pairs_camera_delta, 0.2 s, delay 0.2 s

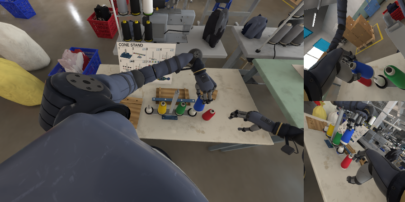R 453 118 584, -31 31 90, -53 -84 11, 60, tips 15 9 125, 24 84 125, 7 84 125, -10 40 66, -21 39 59. L 269 -10 579, 26 71 66, -25 -61 75, 38, tips 15 -17 124, 24 -70 125, 6 -70 125, -10 -42 56, -22 -42 51. Base. Head 44 60. Camera 724, 0 -50 -87

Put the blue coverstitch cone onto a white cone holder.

R: position x=+0 y=+0 z=+0 grip=+1 thumb thumb_x=+0 thumb_y=+0 thumb_z=+0 index index_x=+0 index_y=+0 index_z=+0 middle middle_x=+0 middle_y=+1 middle_z=+0 ring ring_x=+0 ring_y=+0 ring_z=+0 little little_x=+0 little_y=+0 little_z=+0 | L: position x=+0 y=-1 z=-1 rotation rx=+3.7 ry=-1.6 rz=+0.9 grip=-15 thumb thumb_x=+1 thumb_y=-16 thumb_z=-3 index index_x=-1 index_y=+8 index_z=-2 middle middle_x=+0 middle_y=+7 middle_z=-2 ring ring_x=+0 ring_y=+0 ring_z=+0 little little_x=+0 little_y=+0 little_z=+0 | base forward=+0 left=+0 turn_left=+0.0 | head pan=-0.1 tilt=-0.1
